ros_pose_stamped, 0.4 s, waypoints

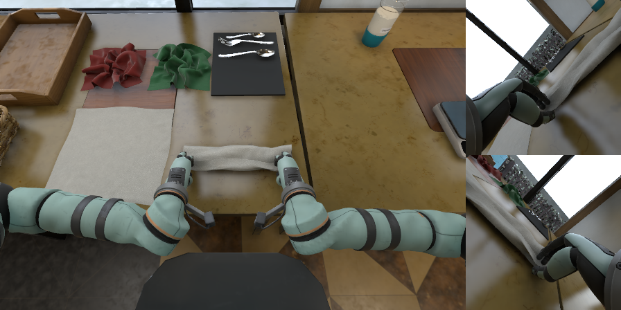R 394 -115 20, 42 1 -91, 91 1 42, 13, tips 13 26 104, 18 53 105, 3 52 105. L 394 110 20, 41 1 -91, -91 -1 -41, 13, tips 13 -27 104, 18 -52 105, 3 -53 105. Base. Head 0 52. Camera 162 0 543, 46 0 -89, 0 -100 0
right_pose: {position: {x: 0.3944, y: -0.1148, z: 0.0203}, orientation: {x: 0.688, y: 0.693, z: 0.152, w: 0.149}}
right_gripper: {position: 0.0134}
right_thumb: {thumb_x: 0.0126, thumb_y: 0.0262, thumb_z: 0.1042}
right_index: {index_x: 0.0177, index_y: 0.0526, index_z: 0.1052}
right_middle: {middle_x: 0.0035, middle_y: 0.0519, middle_z: 0.1048}
left_pose: {position: {x: 0.3935, y: 0.1095, z: 0.0199}, orientation: {x: -0.693, y: 0.689, z: -0.148, w: 0.151}}
left_gripper: {position: 0.0134}
left_thumb: {thumb_x: 0.0130, thumb_y: -0.0266, thumb_z: 0.1040}
left_index: {index_x: 0.0178, index_y: -0.0524, index_z: 0.1053}
left_middle: {middle_x: 0.0034, middle_y: -0.0528, middle_z: 0.1052}
base: {forward: 0.0000, left: 0.0000, turn_left: 0.000}
head: {pan: 0.001, tilt: 0.899}

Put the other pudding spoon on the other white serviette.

right_pose: {position: {x: 0.3781, y: -0.1148, z: 0.0205}, orientation: {x: 0.692, y: 0.697, z: 0.135, w: 0.131}}
right_gripper: {position: 0.0137}
right_thumb: {thumb_x: 0.0131, thumb_y: 0.0262, thumb_z: 0.1041}
right_index: {index_x: 0.0177, index_y: 0.0525, index_z: 0.1052}
right_middle: {middle_x: 0.0035, middle_y: 0.0520, middle_z: 0.1047}
left_pose: {position: {x: 0.3772, y: 0.1094, z: 0.0209}, orientation: {x: -0.697, y: 0.692, z: -0.131, w: 0.134}}
left_gripper: {position: 0.0131}
left_thumb: {thumb_x: 0.0131, thumb_y: -0.0263, thumb_z: 0.1040}
left_index: {index_x: 0.0178, index_y: -0.0525, index_z: 0.1050}
left_middle: {middle_x: 0.0035, middle_y: -0.0517, middle_z: 0.1051}
base: {forward: 0.0003, left: 0.0000, turn_left: 0.000}
